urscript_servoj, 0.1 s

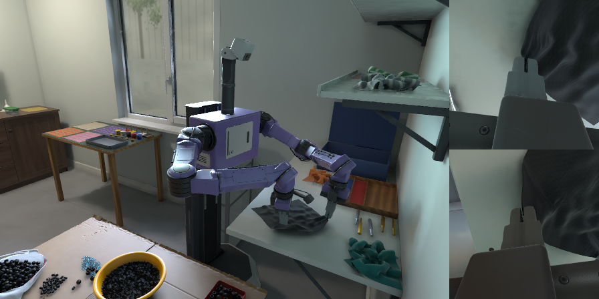R joints 76 53 101 107 -58 -99 -118, 479 -161 71, -3 23 -97, -37 90 22, 2. L joints 67 8 120 64 -72 -126 8, 578 27 53, -7 -7 -100, -99 -11 7, 2. Torso joints 691. Base. Camera 887 -968 651, -62 71 -33, 75 67 2
servoj([1.3348, 0.9260, 1.7544, 1.8762, -1.0145, -1.7298, -2.0646]) # right
rq_move(249) # right
servoj([1.1755, 0.1445, 2.0937, 1.1110, -1.2563, -2.2030, 0.1419]) # left
rq_move(250) # left
set_torso([0.691])
set_base([0.000, 0.000, 0.0000])

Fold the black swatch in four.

servoj([1.3361, 0.9366, 1.7529, 1.9659, -1.0507, -1.7405, -2.1131]) # right
rq_move(241) # right
servoj([1.1535, 0.2404, 2.1245, 1.2984, -1.1758, -2.2601, 0.0995]) # left
rq_move(241) # left
set_base([0.000, 0.000, -0.0003])
